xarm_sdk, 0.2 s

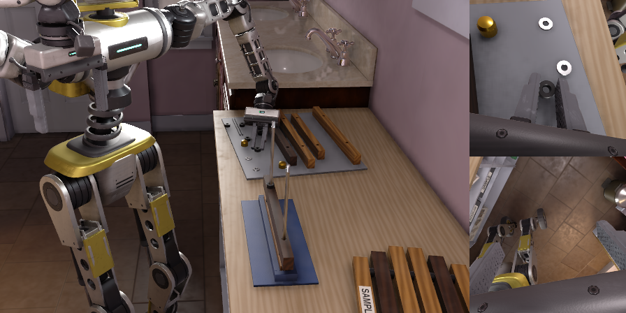R 336 -321 437, 0 0 -100, 0 -100 0, 110. L 170 445 38, 31 -64 -70, -90 -43 0, 19. Base. Camera 1054 -799 778, -55 70 -46, 78 62 1
right.set_servo_cartesian([336.1, -321.4, 437.3, -180.0, 0.0, 0.0])
right.set_gripper_position(850)
left.set_servo_cartesian([169.9, 445.2, 37.7, 179.8, -45.2, -64.2])
left.set_gripper_position(147)
base.move(0.0, 0.0, 0.0)

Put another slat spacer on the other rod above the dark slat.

right.set_servo_cartesian([335.7, -321.8, 437.3, -179.9, 0.0, 0.0])
left.set_servo_cartesian([182.2, 440.2, 73.3, 179.8, -45.2, -64.4])
left.set_gripper_position(102)
base.move(-0.1, 0.0, 0.0)
